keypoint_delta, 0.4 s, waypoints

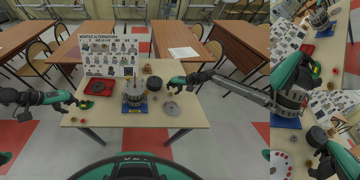R 243 500 394, 0 100 0, -70 0 72, 23, tips 15 20 124, 15 73 125, 7 43 74, -10 40 66, -21 39 60. L -320 442 237, 1 100 -1, -72 0 -69, 23, tips 15 -21 124, 15 -73 125, 6 -43 74, -10 -40 66, -21 -39 59. Base. Head 0 48. Camera 1364, 0 78 63, 100 0 0

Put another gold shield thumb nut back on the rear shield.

R499501500500500500500500500t500500500i500500500m500500500r500501500l501500499 L469556482503500502496500496t500500500m500500499r500500500l500499499 B500500500 E501500
